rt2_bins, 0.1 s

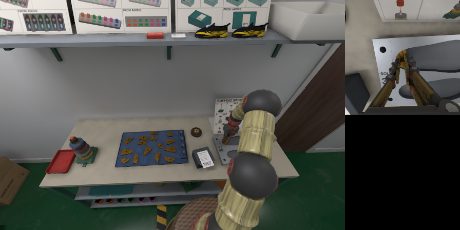R 507 -402 54, 0 0 -100, -21 -98 0, 10. Base. Camera 55 161 950, 67 -21 -72, -30 -95 0

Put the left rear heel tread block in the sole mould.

0 128 128 127 128 128 128 215 128 128 128
